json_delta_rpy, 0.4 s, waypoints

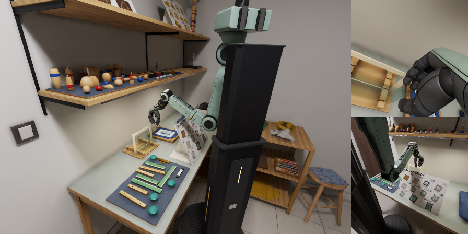R 412 351 225, -3 -3 -100, 86 50 -4, 29, tips 20 32 149, 31 81 150, 8 80 150, -13 49 79. Base. Camera -735 521 741, 89 -26 -38, -27 -96 3

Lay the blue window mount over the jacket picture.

{"arm": {"position": {"x": -6.4, "y": 98.0, "z": -9.4}, "rotation": {"roll": 3.2, "pitch": -4.2, "yaw": 14.4}, "thumb": {"thumb_x": 0.1, "thumb_y": -0.3, "thumb_z": 0.1}, "index": {"index_x": 0.0, "index_y": 0.1, "index_z": 0.0}, "middle": {"middle_x": 0.0, "middle_y": 0.2, "middle_z": 0.1}, "ring": {"ring_x": 0.0, "ring_y": 0.0, "ring_z": 0.1}}}
